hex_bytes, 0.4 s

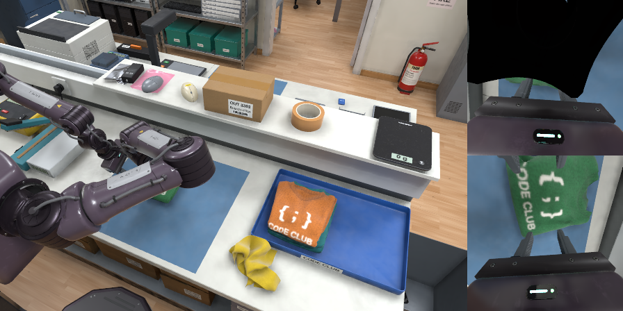R -258 878 743, 12 94 32, 36 -34 87, 49. L -369 875 787, 41 89 19, -35 34 -87, 50. Base. Camera 975, -1 72 70, 100 1 0

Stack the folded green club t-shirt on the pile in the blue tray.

7F96909368027DB8098CD77F96392D8008098188C4800800800
